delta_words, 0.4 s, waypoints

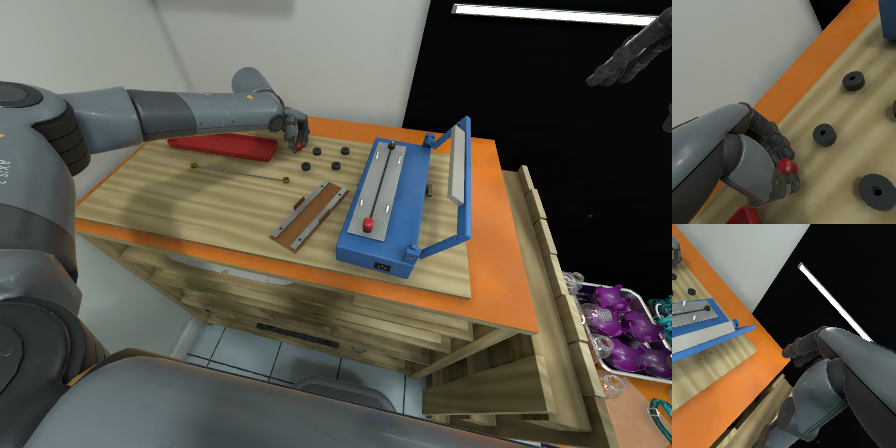R 389 162 330, 0 100 0, -7 0 100, 96, tips 17 -13 122, 29 106 123, 6 107 125, -18 107 121. L -111 454 632, 0 100 0, -47 0 -88, 15, tips 17 -31 123, 25 -62 124, 6 -62 124, -14 -43 56. Base. Camera 482, 0 80 60, 100 0 0

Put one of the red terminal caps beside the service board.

R right 0t500500500i500500500m500500500r500500500 L right 0 open 17t500509500i501491500m500492500r500501505 B500500500
